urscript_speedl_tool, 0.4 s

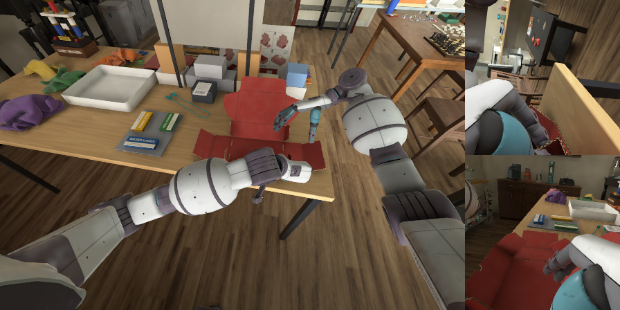R 246 520 508, -27 88 -40, -94 -14 31, 119, tips 22 -14 152, 30 130 153, 6 130 155. L 212 565 373, 11 73 67, -99 0 16, 0, tips 22 -50 153, 29 -67 155, 6 -68 154. Base. Camera 630, 0 79 61, 100 0 0

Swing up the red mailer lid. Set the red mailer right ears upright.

speedl(in_tool([-0.004, -0.023, -0.011, -0.11, 0.06, 0.11]), a=5) # right
rq_move(0) # right
set_thumb([0.000, 0.000, 0.000]) # right
set_index([0.000, 0.000, 0.000]) # right
set_middle([0.000, 0.000, 0.000]) # right
speedl(in_tool([0.014, -0.002, -0.013, 0.02, -0.01, 0.03]), a=5) # left
rq_move(255) # left
set_thumb([0.000, 0.000, 0.000]) # left
set_index([0.000, 0.000, 0.000]) # left
set_middle([0.000, 0.000, 0.000]) # left
set_base([0.000, 0.000, 0.000])
